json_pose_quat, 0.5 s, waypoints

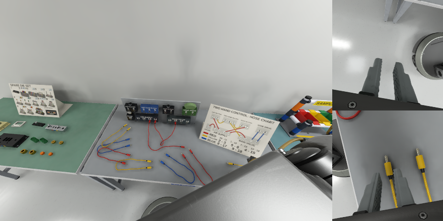R 147 -526 62, 27 42 -87, 85 -52 1, 20. L 330 582 341, 22 -12 -97, -48 -88 0, 20. Base. Head -21 46. Camera 125 -30 812, 65 -25 -72, -37 -93 0
{"right": {"position": [0.147, -0.526, 0.062], "rotation": [0.124, -0.842, -0.472, -0.228], "gripper": 0.020}, "left": {"position": [0.330, 0.582, 0.341], "rotation": [0.032, 0.961, -0.246, 0.123], "gripper": 0.020}, "base": [0.000, 0.000, 0.000], "head": [-0.375, 0.800]}

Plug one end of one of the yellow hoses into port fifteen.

{"right": {"position": [0.154, -0.514, 0.016], "rotation": [0.128, -0.841, -0.475, -0.224]}}
